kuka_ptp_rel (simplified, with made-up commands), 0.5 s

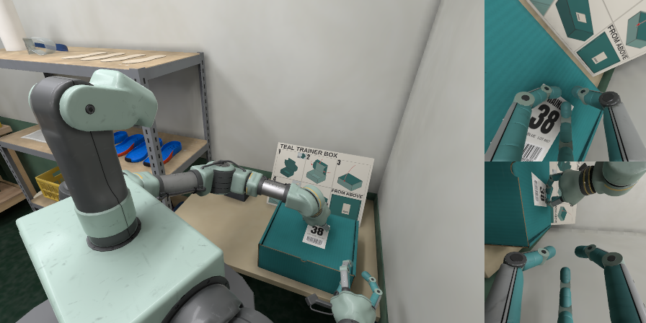R joints -13 8 15 134 65 -50 9, 460 -230 214, 94 34 -6, 20 -42 88, 36, tips 0 -26 146, 23 13 146, -23 13 146. L joints 73 2 -89 70 62 -89 -75, 668 -39 135, 62 4 -78, 78 3 62, 19, tips 0 20 147, 15 -7 145, -15 -7 145. Torso joints 496. Base. Camera -43 -304 800, 63 59 -51, 68 -74 -1

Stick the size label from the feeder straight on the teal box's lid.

R: PTP_REL {A1 -0.06, A2 0.02, A3 0.03, A4 0.06, A5 0.04, A6 0.03, A7 -0.01}
R: GRIP(35.9)
L: PTP_REL {A1 -0.88, A2 0.66, A3 -0.64, A4 9.07, A5 1.47, A6 -8.28, A7 9.11}
L: GRIP(36.5)
L: SET_index({index_x 2.0, index_y -2.8, index_z 0.5})
L: SET_middle({middle_x -2.1, middle_y -2.8, middle_z 1.4})
